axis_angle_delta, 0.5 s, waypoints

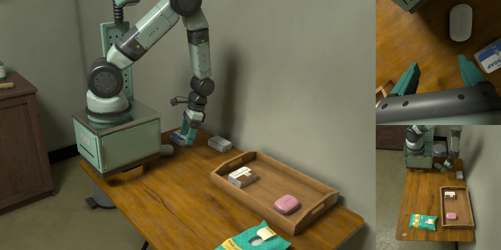R 101 244 104, -11 -25 -96, -91 41 0, 77. Camera 1018 -517 731, -69 58 -43, 64 77 1

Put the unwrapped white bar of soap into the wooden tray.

position: -8.2 -2.5 -3.0; rotation: -0.67 0.41 -0.62 12.4
